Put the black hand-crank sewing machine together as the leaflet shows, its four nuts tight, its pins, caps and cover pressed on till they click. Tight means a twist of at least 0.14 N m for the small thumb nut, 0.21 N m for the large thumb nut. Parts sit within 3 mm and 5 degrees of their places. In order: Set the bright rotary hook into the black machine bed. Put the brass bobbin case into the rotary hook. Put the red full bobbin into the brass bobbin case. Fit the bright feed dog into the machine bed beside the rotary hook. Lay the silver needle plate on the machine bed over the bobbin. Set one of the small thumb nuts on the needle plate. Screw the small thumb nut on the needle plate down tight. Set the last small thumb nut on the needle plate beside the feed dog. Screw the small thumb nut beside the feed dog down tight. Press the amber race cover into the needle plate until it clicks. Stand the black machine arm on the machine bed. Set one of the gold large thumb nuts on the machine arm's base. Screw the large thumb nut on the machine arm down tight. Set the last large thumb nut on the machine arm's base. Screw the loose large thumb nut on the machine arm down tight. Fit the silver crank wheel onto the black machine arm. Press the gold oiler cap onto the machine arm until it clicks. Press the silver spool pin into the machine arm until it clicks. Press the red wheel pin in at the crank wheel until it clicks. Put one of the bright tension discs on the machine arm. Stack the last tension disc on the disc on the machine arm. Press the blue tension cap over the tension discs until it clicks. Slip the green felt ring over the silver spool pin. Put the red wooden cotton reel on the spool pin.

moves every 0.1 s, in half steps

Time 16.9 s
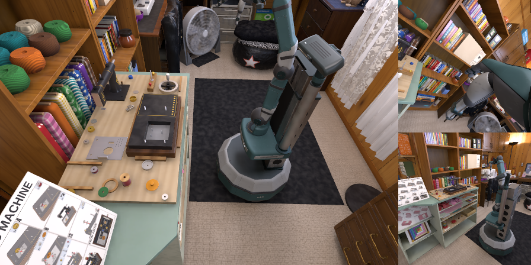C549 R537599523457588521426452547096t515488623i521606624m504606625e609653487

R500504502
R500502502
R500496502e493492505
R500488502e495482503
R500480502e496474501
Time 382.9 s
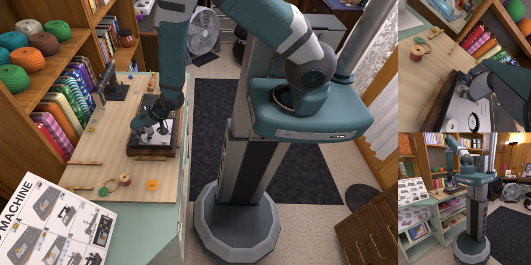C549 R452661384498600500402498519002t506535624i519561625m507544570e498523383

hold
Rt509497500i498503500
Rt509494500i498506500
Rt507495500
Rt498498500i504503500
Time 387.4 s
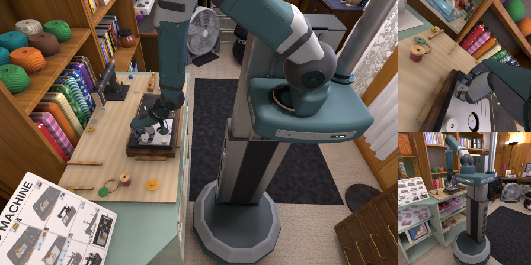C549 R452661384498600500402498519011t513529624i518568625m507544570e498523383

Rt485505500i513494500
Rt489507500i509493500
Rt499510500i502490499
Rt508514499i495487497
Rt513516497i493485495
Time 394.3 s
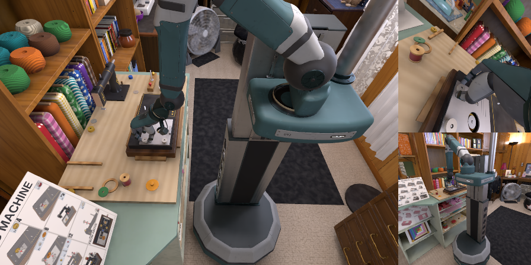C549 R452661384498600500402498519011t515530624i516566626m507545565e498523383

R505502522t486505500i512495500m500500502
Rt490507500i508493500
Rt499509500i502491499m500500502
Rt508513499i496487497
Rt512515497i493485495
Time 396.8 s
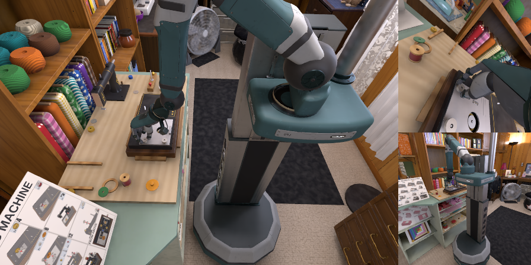C549 R452661385498600500402498519000t503538624i527558626m507545569e498523383

Ri495490496
hold
Rt512511497i495489495
Rt513511496i495488495
Rt514512496i495488495
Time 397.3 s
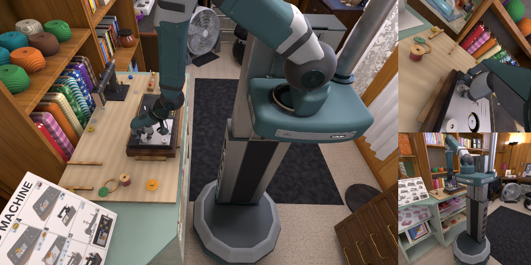C549 R452661384498600500402498519001t504536624i522560626m507545569e498523383

Rt515513496i496487495
Rt515514495i496487495
Rt516515495
Rt512514496
Rt512508498i499493497
Rt513499501i499503500
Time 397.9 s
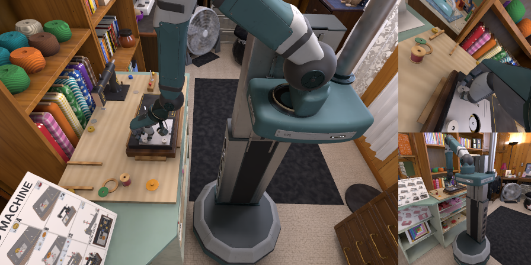C549 R451661384498600500402498518004t504533623i517560625m507545569e498523382

Rt513495501i498507500
hold
hold
Rt500499500
Rt499499500i500501500
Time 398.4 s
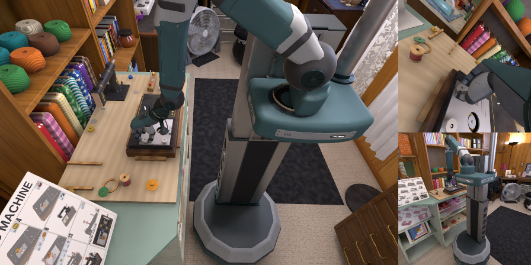C549 R452661384498600500402498519012t516529624i515567625m507545569e498523383

Rt500499500i500499500
Rt499499500m500499504
Rt499499500i500499500
Rt499497500i500502500m500499504
Rt499496501
hold
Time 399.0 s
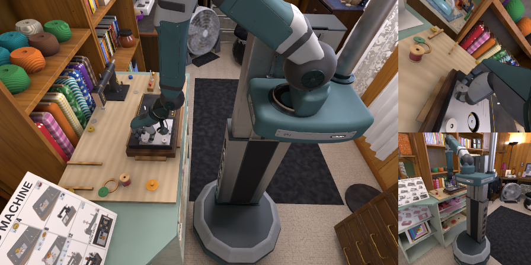C549 R452661385498600500402498519014t515527624i515568625m507543573e498523383

R503504520t500497501
Rt500497500
R505502520
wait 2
Rt500501500
Rt501502500
hold
Rt500506500i500495500
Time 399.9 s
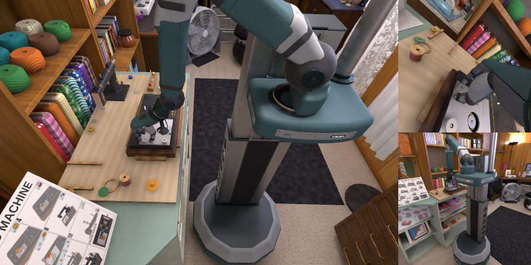C549 R452661384498600500402498519017t515524625i515568625m507543574e498522383

hold
Rt500505500i500494500
Rt500505500i500494500
Rt500505500i500499500
Rt500505500
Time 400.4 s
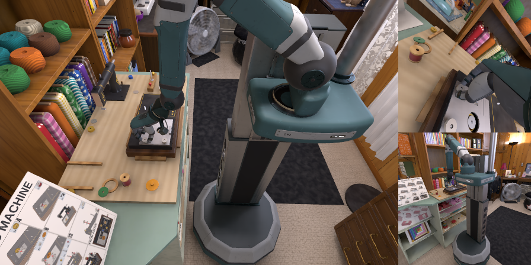C549 R452661385498600500402498519008t515531625i515564626m507543574e498522383

Rt500504499i501493498
R503504522t501509497i502487497m500500498
Rt501514495i503482494m500500497
R505504520t501514495m500500497
R505504520t501515495i503483494m500500497
Rm500500497
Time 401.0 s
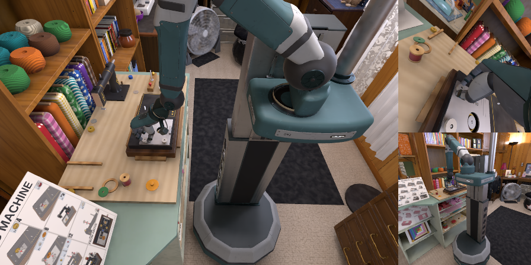C549 R452661385498600500402498519006t515532624i515562626m507544570e498523383

R505506520i503483495m500500497
hold
R505504520m500500497
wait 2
Rm500500497
hold
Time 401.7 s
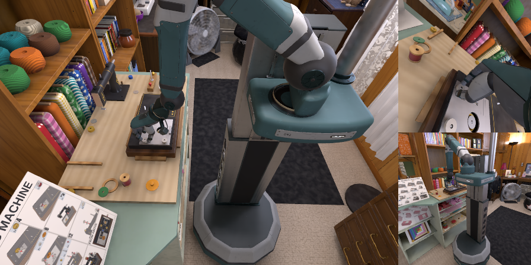C549 R452661385498600500402498519006t515532624i516562626m507544565e498523383

hold
Rm500501499
hold
R503506520
hold
R505504520
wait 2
R503502520t500508498i501491497
Rt500501500i500499500
Rt500498500i500502500
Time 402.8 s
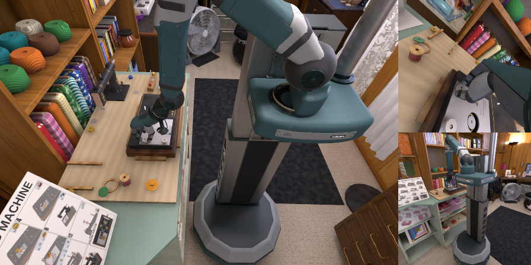C549 R452661385498600500402498519007t515531624i516562626m507545563e498523383

Rt500496500i500504500
Rt500494500i500507500m500500502
Rt500494500i500506499
Rt500494500i500503500m500498507
Rt500495500m499498508
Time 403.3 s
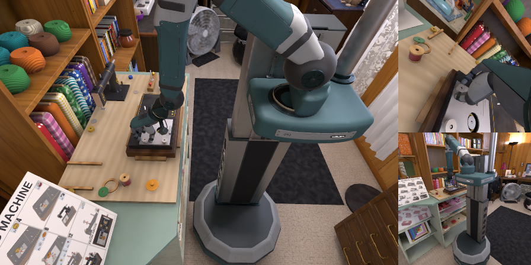C549 R452661385498600500402498519017t515525624i516569626m507544566e498523383

R505502520500498502500i500499500m499499507
R505502520502494502500m499501505
R505502520504490500500m500500502
R505502518508486500500i499499500m500501502
R505502518510484502500t499500500
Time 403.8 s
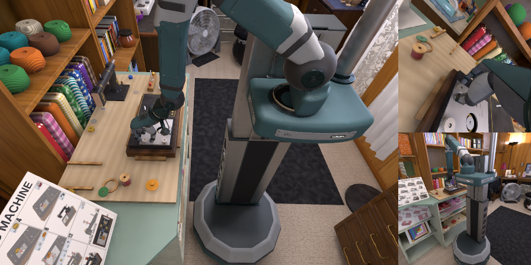C549 R452661385498600504401497513018t516522624i516568626m506543574e498523383

R505502518512482502500
R503502518512482502500t499501500
R503502518512482502500t499501500
R503502518512482502500t500502500
R505502518512480502500
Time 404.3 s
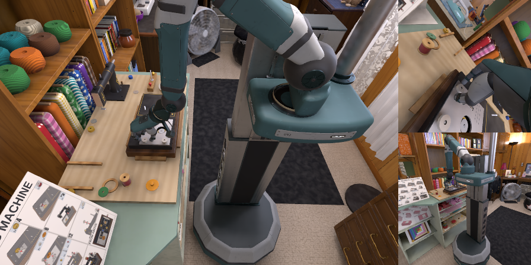C549 R452660384495599516400495497017t515524624i515568626m506544574e498523382

R505504518512480502500
R505504518512482502500
R505504518512482500500t500501500
R505504520512482500500
R503502520512482502500
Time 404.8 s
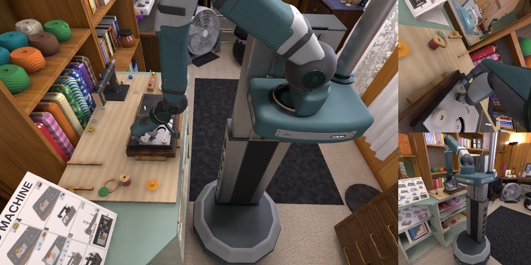C549 R452661384491596527402497481016t515525624i515568626m506544574e497523380

R503502518512482502500
R505504518510484502500t500501500
R505504518508488502500
R503502520504492502500
hold
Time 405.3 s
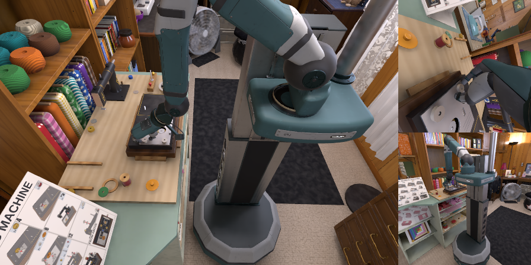C549 R452661384486593535405498469015t515526624i515568626m506544574e497524380

hold
hold
Rt500504500i500494500
hold
Rt500504500i501493499
Rt500504500i500498499
